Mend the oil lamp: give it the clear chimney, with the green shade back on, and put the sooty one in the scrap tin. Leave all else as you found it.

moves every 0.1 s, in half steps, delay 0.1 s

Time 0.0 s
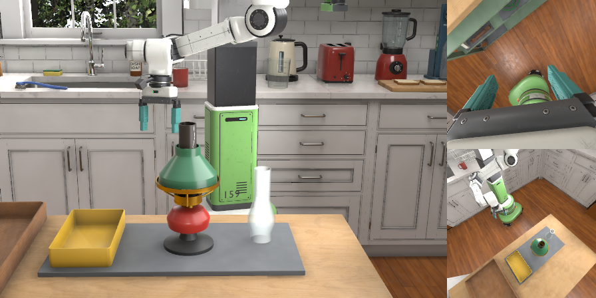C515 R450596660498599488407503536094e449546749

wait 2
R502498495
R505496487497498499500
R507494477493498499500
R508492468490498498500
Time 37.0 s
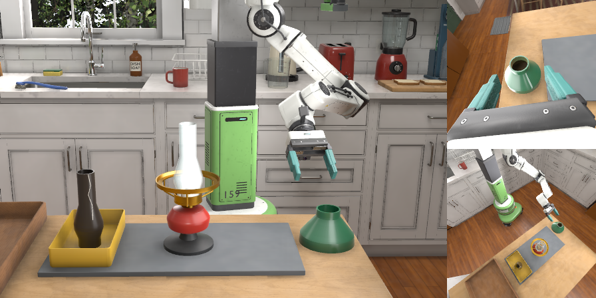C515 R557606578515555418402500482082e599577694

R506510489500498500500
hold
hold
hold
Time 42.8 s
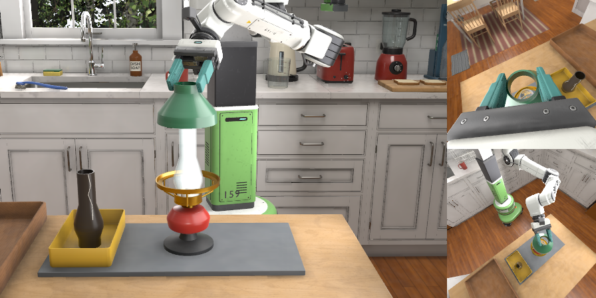C515 R478545545475555420404500530055e564530631

hold
R500516500
R500540500
R501572502
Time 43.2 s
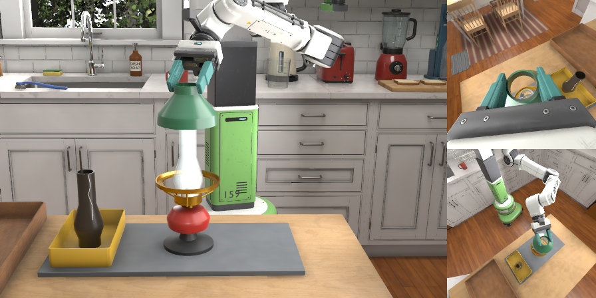C515 R478547545475555420405500530055e564532631

R501592502
R501602502
R500598500
R501578502
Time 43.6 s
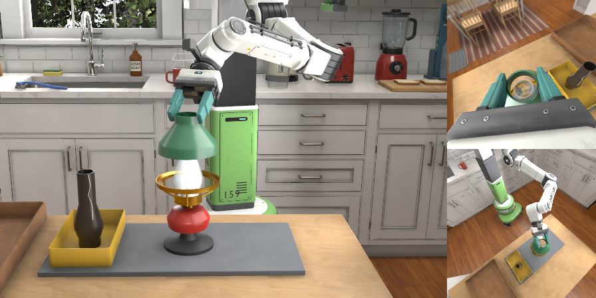C515 R478566545475555420404500530055e564544634

R501556502
R501536502
R500526500
R500512500
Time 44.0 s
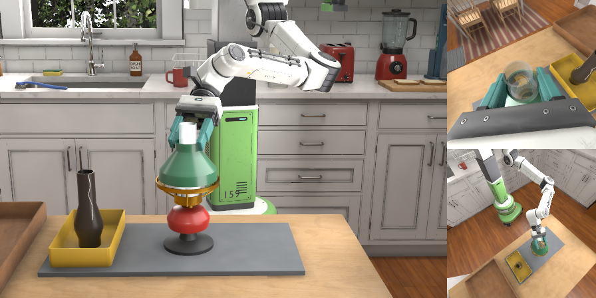C515 R478578545475555420405500530055e563549636

hold
hold
R501500502500500500527
hold
hold
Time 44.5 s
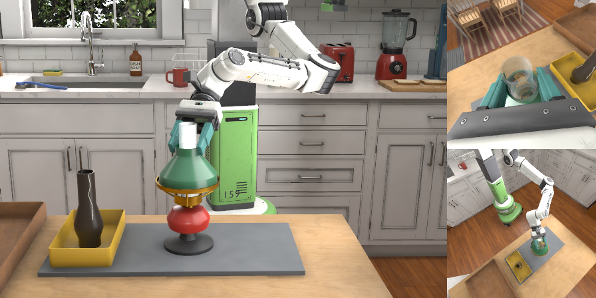C515 R478579545475555420405500530057e563549636

R500500500
hold
hold
hold
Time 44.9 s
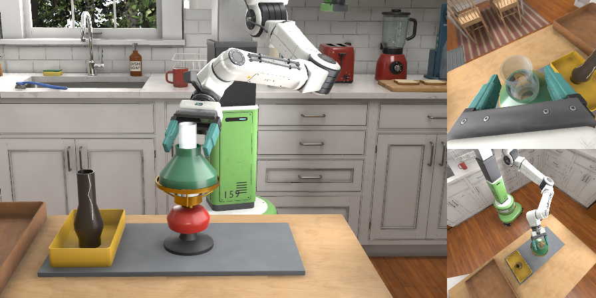C515 R478579545475555420405500530082e563549636

hold
R502494505500500500512
R505488517
R511476535
R515464553
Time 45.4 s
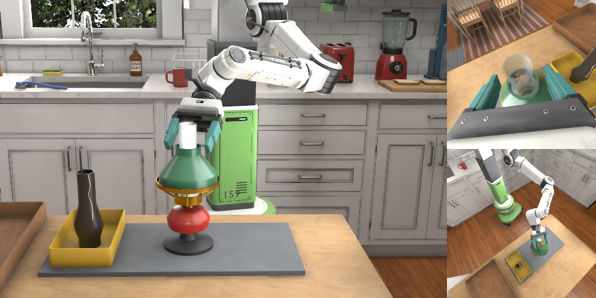C515 R479576549475555420405500530092e566549637

R520454565
R522448573
R520450570e538490516
R518458560e528494514
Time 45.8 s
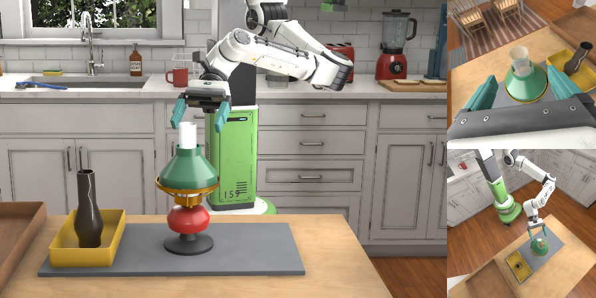C515 R483566563475554420405500530094e575547641

R513470544
R509480531
R505488517
hold
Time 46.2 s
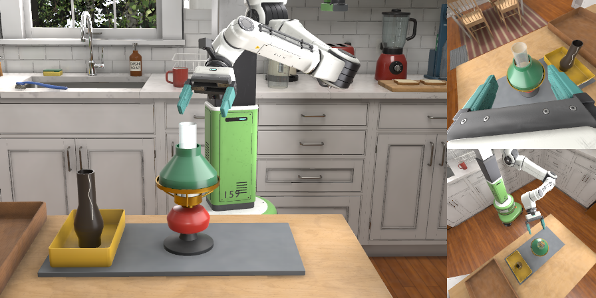C515 R486562570475555420405500530094e578546642

hold
hold
hold
hold
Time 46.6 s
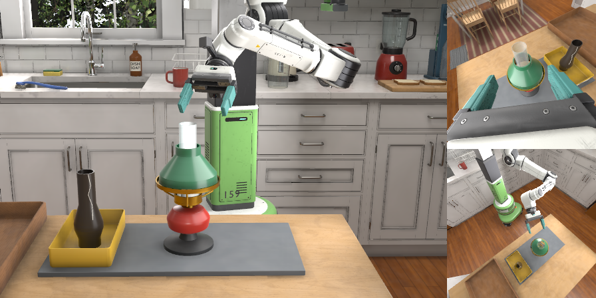C515 R486562570475555420405500530094e578546642

R500498500
hold
hold
hold
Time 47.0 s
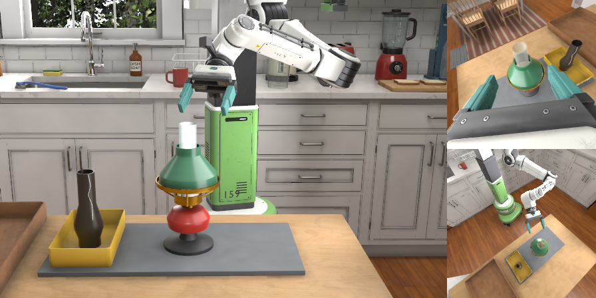C515 R486562570475555420405500530094e578546642

done
